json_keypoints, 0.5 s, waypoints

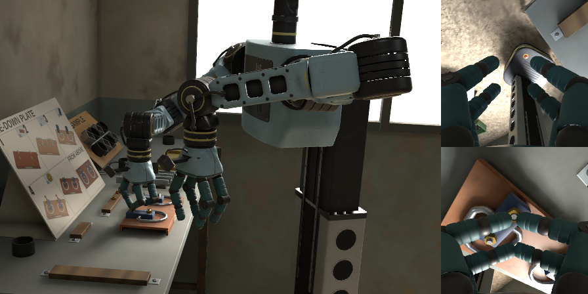R 391 -67 34, 0 0 -100, 32 -95 0, 3, tips 19 -10 109, 19 9 109, -19 6 107, -19 -6 107. L 341 337 170, -1 1 -100, 47 -88 -1, 33, tips 19 25 131, 19 -25 131, -19 -25 131, -19 25 131. Base. Camera 591 1291 546, -28 -93 -24, -96 28 4
{"right": {"points": [390.8, -66.5, 154.5, 387.2, -55.8, 34.5, 394.6, -77.7, 34.5], "thumb": [18.6, -9.8, 109.4], "index": [18.6, 9.5, 108.8], "middle": [-18.6, 6.1, 107.1], "ring": [-18.6, -5.9, 107.2]}, "left": {"points": [341.2, 335.9, 290.3, 353.1, 313.5, 170.1, 328.1, 360.3, 170.6], "thumb": [18.8, 24.8, 131.1], "index": [18.6, -24.5, 131.4], "middle": [-18.6, -24.9, 130.9], "ring": [-18.6, 24.5, 131.2]}, "base": [0.0, 0.0, 0.000]}

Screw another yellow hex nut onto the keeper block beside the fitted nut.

{"right": {"points": [401.3, -77.8, 155.6, 386.3, -71.6, 35.6, 416.3, -84.1, 35.6], "thumb": [18.6, -14.8, 109.5], "index": [18.6, 14.5, 109.0], "middle": [-18.6, 12.1, 108.0], "ring": [-18.6, -12.3, 108.2]}, "left": {"points": [341.1, 335.7, 290.5, 353.1, 313.3, 170.2, 328.0, 360.3, 170.7], "thumb": [18.8, 24.4, 131.1], "index": [18.6, -24.6, 131.3], "middle": [-18.6, -25.6, 130.8], "ring": [-18.6, 24.7, 130.7]}, "base": [0.0, 0.1, 0.000]}
